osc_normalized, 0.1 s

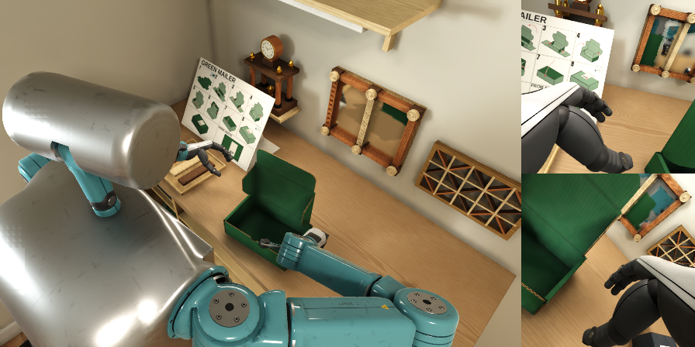R 392 -178 142, 6 0 -100, 100 4 6, 68, tips 15 5 124, 21 88 125, 4 88 126. L 490 241 145, 23 -76 -61, -96 -29 1, 64, tips 15 -7 124, 21 -86 125, 4 -86 125. Base. Camera -79 -398 1000, 53 44 -73, 64 -77 0

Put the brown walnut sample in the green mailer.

[-0.002, -0.048, 0.028, -0.002, -0.017, -0.017, -0.42, 0.000, 0.000, 0.000, 0.000, 0.000, 0.000, 0.000, 0.000, 0.000, 0.005, 0.072, -0.011, 0.050, 0.010, 0.098, -0.34, 0.000, 0.000, 0.000, 0.000, 0.000, 0.000, 0.000, 0.000, 0.000, 0.000, 0.000, 0.000]
